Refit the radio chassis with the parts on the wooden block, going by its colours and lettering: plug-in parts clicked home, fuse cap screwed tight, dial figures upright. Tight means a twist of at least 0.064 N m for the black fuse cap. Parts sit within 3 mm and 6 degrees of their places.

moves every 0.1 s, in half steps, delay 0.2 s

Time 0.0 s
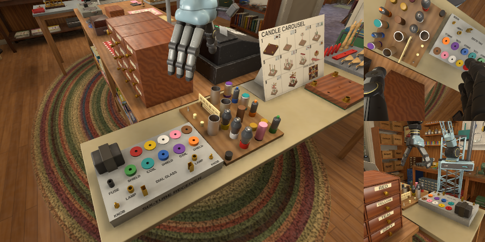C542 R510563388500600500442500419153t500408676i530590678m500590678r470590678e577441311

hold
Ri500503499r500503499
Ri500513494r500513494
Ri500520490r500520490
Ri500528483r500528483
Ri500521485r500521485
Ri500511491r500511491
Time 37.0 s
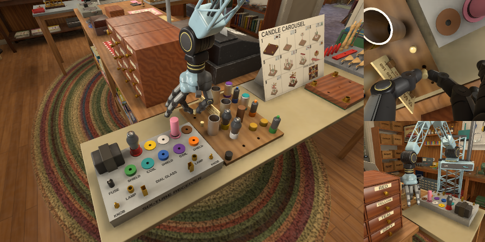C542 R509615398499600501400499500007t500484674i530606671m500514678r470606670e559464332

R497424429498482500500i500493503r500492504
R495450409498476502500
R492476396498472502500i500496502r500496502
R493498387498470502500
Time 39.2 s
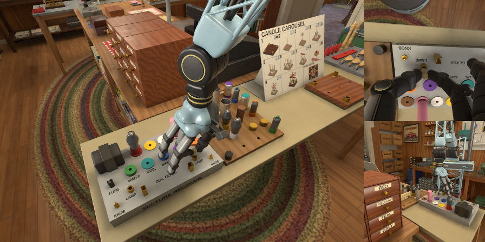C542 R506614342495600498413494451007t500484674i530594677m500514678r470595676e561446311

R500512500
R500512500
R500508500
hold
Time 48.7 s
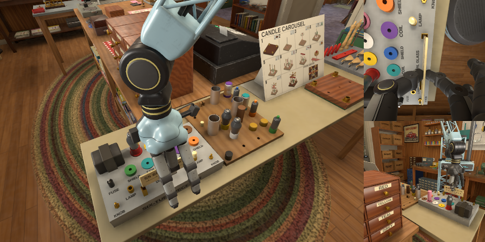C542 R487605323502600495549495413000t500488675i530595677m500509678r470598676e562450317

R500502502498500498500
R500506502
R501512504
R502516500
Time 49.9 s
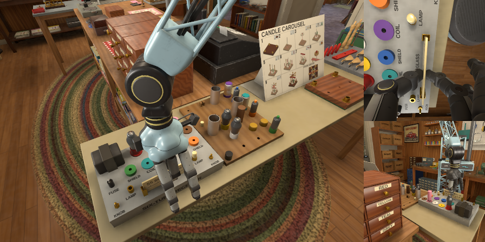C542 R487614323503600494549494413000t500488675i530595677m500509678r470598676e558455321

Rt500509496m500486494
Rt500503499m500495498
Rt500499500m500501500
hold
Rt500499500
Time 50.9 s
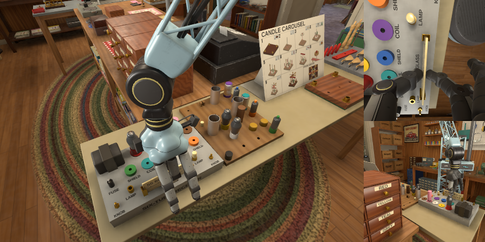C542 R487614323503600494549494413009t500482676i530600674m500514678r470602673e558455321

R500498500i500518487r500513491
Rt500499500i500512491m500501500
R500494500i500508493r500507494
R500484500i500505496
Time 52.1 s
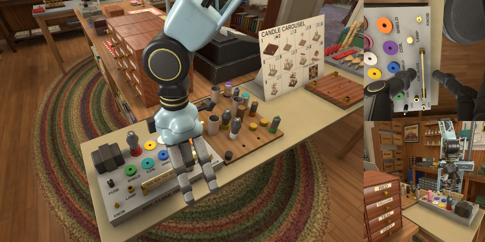C542 R500605330502600496537495407033t500471676i530622659m500527678r470623658e570446316

R597536551504530501500
R597538549504530501500
R597536547504530499500
R588538544504528499500
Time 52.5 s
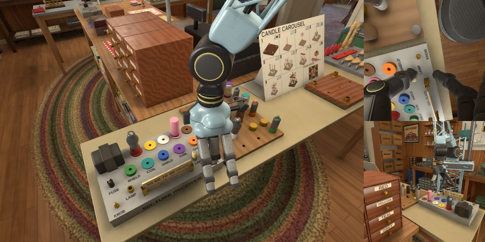C542 R522613341500600498513498401034t500470676i530622659m500527678r470624657e577445317

R574536537504522499500
R547532524502514500500
R522528510502506500500
R505516503502502500500
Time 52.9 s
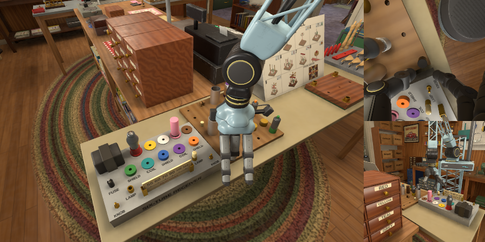C542 R535620348500600499499499400034t500470676i530622659m500527678r470624657e580447321

R500506500
hold
hold
hold
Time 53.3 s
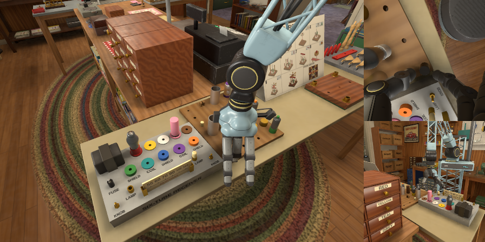C542 R535621348500600500499500400034t500470676i530622659m500527678r470624657e579448322

R500508498
R498518498
R498528498
R498526500t500501500i500502498m500499500
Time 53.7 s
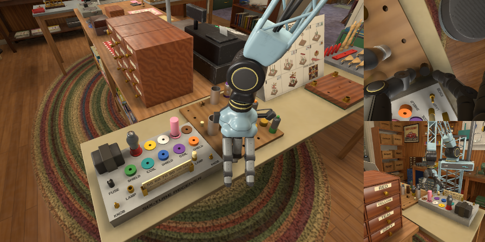C542 R535624348500600500499500400034t500470676i530622659m500527678r470624657e577449323

R502520500t500505500m500495500
R500512500t500508500m500492500
Rt500511500m500490500
Rt500503499m500495498r500499501
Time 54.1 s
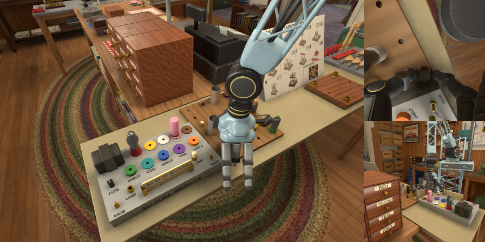C542 R535627348500600500499500400026t500474676i530621660m500523678r470624657e574452325

Rt500507497i500499500m500488495r500494505
Rt500512495i500496503m500479491r500493506
Rt500514494i500493505m500478491r500492506
Rt500514495i500494504r500492506
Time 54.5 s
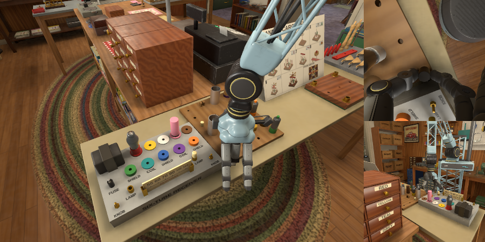C542 R535628348500600500499500400020t500477675i530615665m500520677r470619662e574452325

Ri500497502r500492506
R500492500i500499500r500492505
R500480500r500492505e508486486
R491456498500502500500r500492505
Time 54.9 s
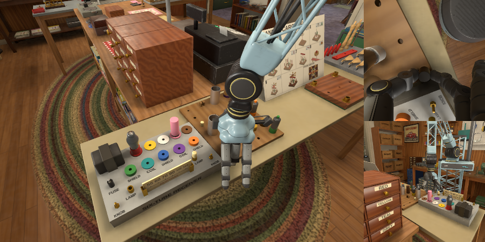C542 R535627348500600500499500400019t500478675i530606672m500520677r470610668e574451325

R476432492500504500500r500492505
R455420486498506500500i500505497r500492505
R433424478498510500500
R412438474498514500500
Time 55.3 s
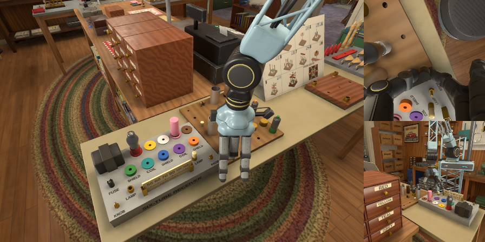C542 R529613346500600500496500400019t500478675i530604673m500520677r470600674e578445317

R397454471498516500500
R392468468498516500500
R388480467498516500500
R388488467498516502500
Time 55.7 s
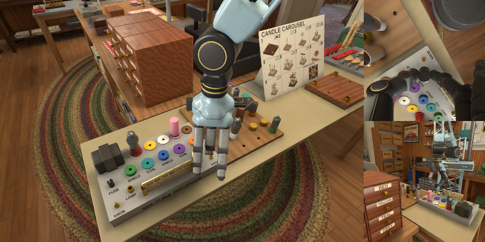C542 R508604340500600499484499401019t500478675i530607671m500520677r470598676e572442311

R388494467498518502500
R388496469500518502500
R388498467500516500500
R388502467498516500500
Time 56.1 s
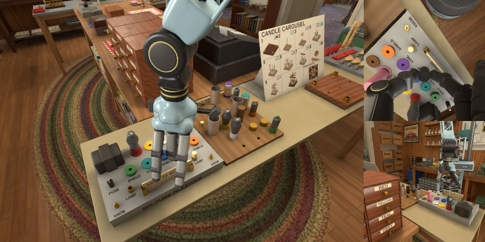C542 R485603333499600499472499404019t500478675i530607671m500520677r470598676e559446309

R390504468498518502500
R388506467498518502500
R387508465500516502500
R396516469500514502500
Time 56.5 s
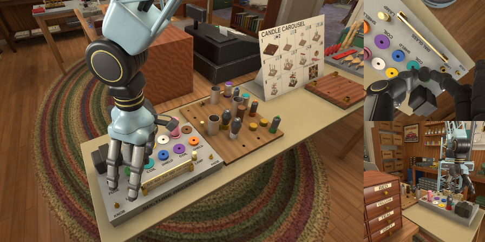C542 R465604327499600498462498408019t500478675i530607671m500520677r470598676e545452308

R410526475500514502500
R435532482498510502500
R465532488
R489524498500502502500
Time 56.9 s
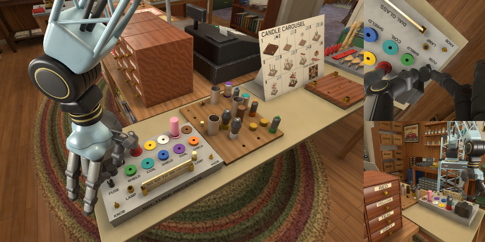C542 R446609321499600497453497412019t500478675i530607671m500520677r470598676e532461306

hold
hold
R502500500
hold
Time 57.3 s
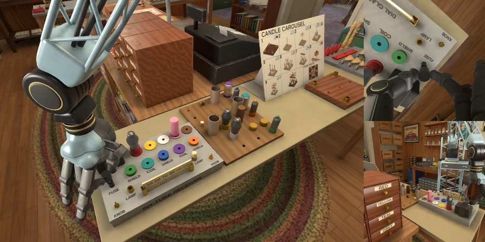C542 R445612321498600498453497412019t500478675i530607671m500520677r470598676e530463306

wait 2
R502500500
R502504500
R502508500
R500512500
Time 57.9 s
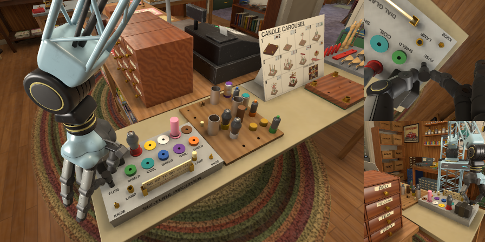C542 R446612321498600498453497412019t500478675i530607671m500520677r470598676e530463306

R500512500
R500512500
R500512500
R500512500
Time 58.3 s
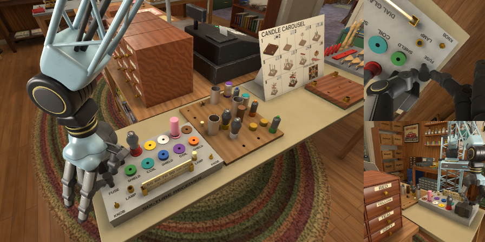C542 R446614321498600498453497412019t500478675i530607671m500520677r470598676e529464307

R500510500
R500506500
hold
hold
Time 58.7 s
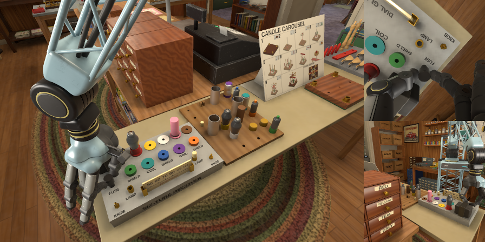C542 R446616321498600498453497412019t500478675i530607671m500520677r470598676e528465307

R500502500498544498500
R500502500497586496500
R500502500497610496500
R500502498498612498500
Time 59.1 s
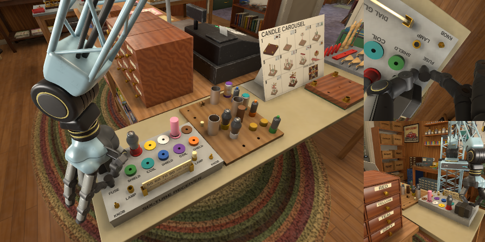C542 R446616321499600497430497429019t500478675i530607671m500520677r470598676e526465304

R500500500498614498500m500480492r500501499
R500500498497610496500t500512496m500482493
R500502498500584498500t500505498m500491497r500501500
R500500500500544498500t500499500m500499500r500500501
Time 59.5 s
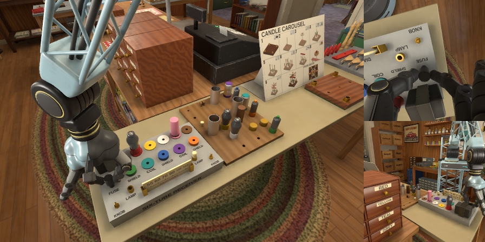C542 R446616321499600497400499508019t500478675i530607671m500520677r470598675e521463294

R500500500500510500500m500501500r500499501
R500502500500492500500
R500500500500460502500t500499500m500501500
R500500500502420502500m500501500
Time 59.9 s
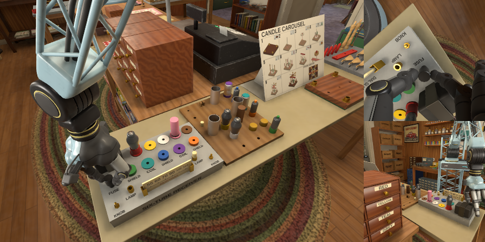C542 R446616321499600497401499516023t500476675i530607671m500522677r470598676e520463292

R500500502502396502500t500499500
R500500500502390502500
R500500500501390504500
R500500500501388504500
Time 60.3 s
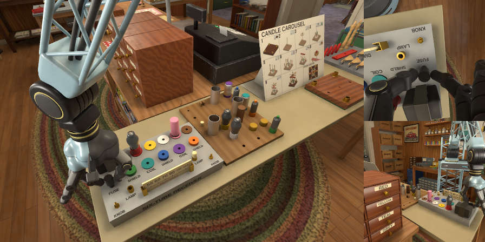C542 R446616321499600498411498454025t500475675i530607671m500523678r470598676e524464300

R500500502500406502500t500502501i500517486m500498501r500527481
R500500500500444502500t500504501m500496501
hold
R500500500500502500500t500502499m500497499
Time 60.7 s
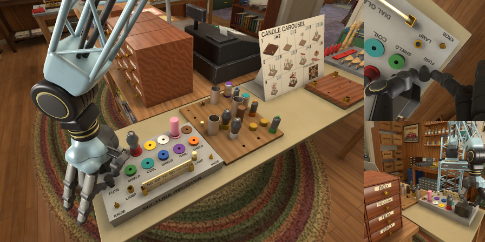C542 R446616321498600497457497410022t500476676i530617663m500521679r470621661e528466309

R500500500500526498500t500506497i500504497m500489495r500499500
R500500500500564498500t500512495i500499500m500481492r500494505
R500500500500594498500t500514495i500495504m500478491r500493506
R500498500498608498500t500514495i500492506r500492506e473488444
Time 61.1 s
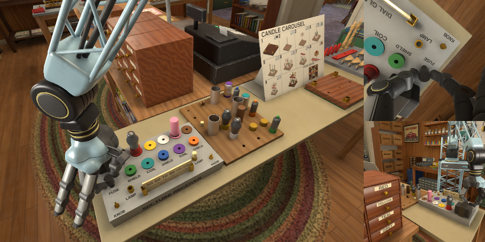C542 R446617321499600497440497420019t500478675i530620662m500520678r470621660e527465306

R500498500498612498500i500492506r500492506
R500498500497612496500i500492505r500492506
R500498500499606496500t500510496i500495503m500484494r500495503
R500498500500572498500t500504499i500502499m500494498r500501499
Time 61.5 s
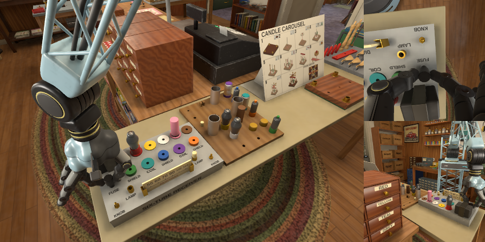C542 R446617321499600497400498495019t500478675i530609669m500520678r470611668e522463295

R500498498500534500500t500499500i500506496m500501500r500505497
R500498500500504500500
R500498500500484500500m500501500
R500498498502446500500t500499500
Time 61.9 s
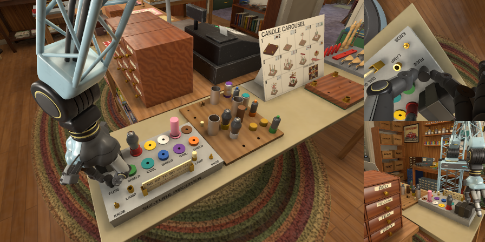C542 R446617321498600497402499519022t500476676i530613667m500521678r470615665e520463291

R502500500502412502500t500498500m500503500
R502500502503392504500m500502500
R500500502501388504500t500498499
R500500500500388502500i500504497m500501500r500503497
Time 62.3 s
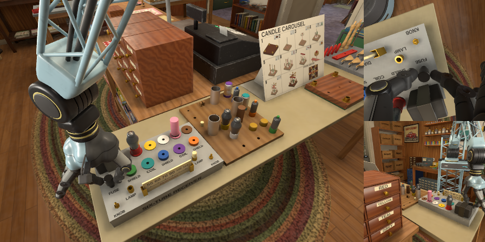C542 R446616321498600498410497457026t500474676i530614666m500523678r470615665e523463297

R500502500502392502500t500501500i500511491m500499500r500510492
R500500500502418502500t500504500m500496500
R500500500500456502500m500495500
R500500500500488500500t500504500m500495500
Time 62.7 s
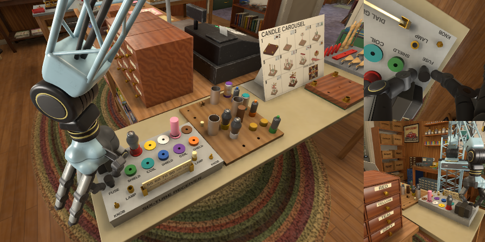C542 R446616321499600498455497411024t500475675i530623658m500522678r470623658e527465307

R500500500500506500500t500501500m500497499
R500500500500538498500t500506498i500496503m500489496r500496503
R500500500498576498500t500511496i500493506m500481492r500493506
R500500500498602498500t500513495i500493506m500478491r500493506
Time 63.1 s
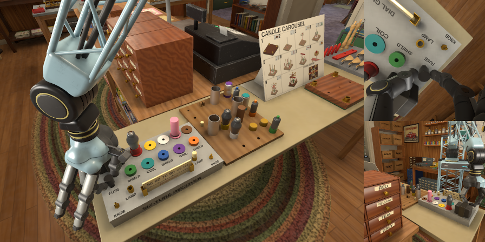C542 R446617321499600498443497418020t500477675i530622659m500520678r470622659e527465306

R500500500498610498500t500514495i500492506r500492506
R500500500497612496500i500492506r500492506
R500498500497612496500i500492506r500492506
R500498500500596498500i500492505r500492505
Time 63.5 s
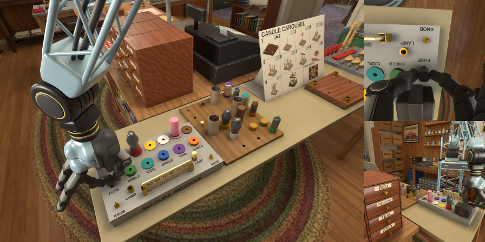C542 R446617321498600497404498472019t500477675i530614665m500519678r470614666e523464297

R502498500500554498500i500492505r500492505
R502498500500518500500i500492505r500493504
Ri500492504r500493504
hold
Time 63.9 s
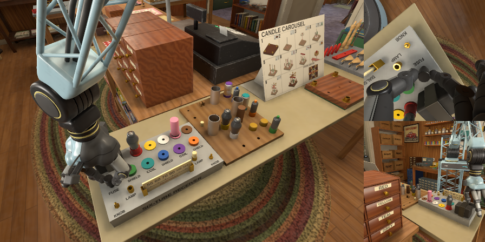C542 R446617321498600497401499517019t500477675i530604672m500519678r470604672e520463292

Rt500511496i500498501m500482493
R500498500500502498500t500505499i500502499m500492498r500501500
R500498500500506498500t500499500i500504499m500500501r500503498
R500498500500500500500m500501500
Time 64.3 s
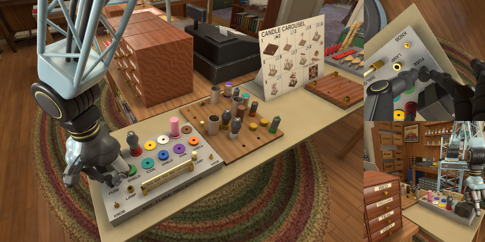C542 R446617321499600497402499517020t500477676i530601674m500520678r470601674e520463292

R500500500500490502500
R502500500500456502500t500500499i500499500m500501499
R500500500502418502500t500498499i500501499m500502499
R500500500502396502500i500500499
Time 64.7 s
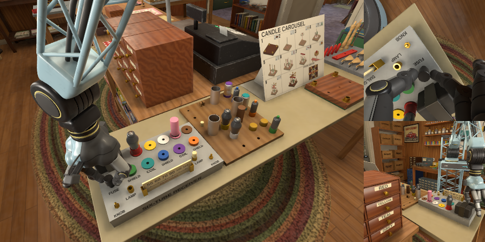C542 R446617321498600497400498506023t500475675i530603673m500522678r470603672e521463293

R500500500502390502500t500498500
R500500500502390502500i500507496m500502500r500507496
R500500502501390504500i500514491r500514491
R500500502500410502500t500501501i500520485m500497501r500520485
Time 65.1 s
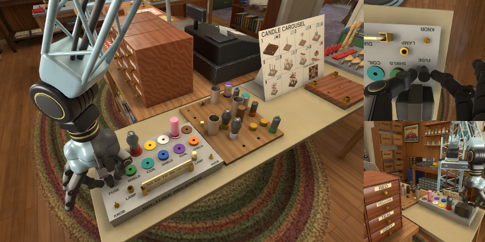C542 R446616320499600498430498429027t500474675i530607670m500524678r470607670e525464302

R500500502500448502500t500503501
R500500498m500496500
R502500498500502500500t500504500m500501499
R502500500500530498500t500501500m500498499
